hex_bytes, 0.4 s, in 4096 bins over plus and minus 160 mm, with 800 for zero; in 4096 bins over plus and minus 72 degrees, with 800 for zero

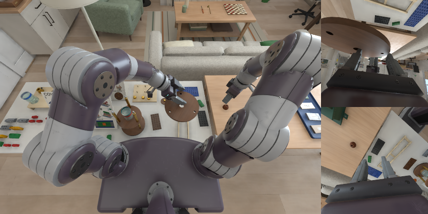R 362 594 367, 0 100 -1, -74 -1 -68, 40. L 102 528 342, 70 71 0, 1 0 100, 70. Base. Head 0 62. Camera 1626, 0 88 47, 100 1 0

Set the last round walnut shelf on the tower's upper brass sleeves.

7E78167F58008008009228178047E58008008005CE884BEE800800800
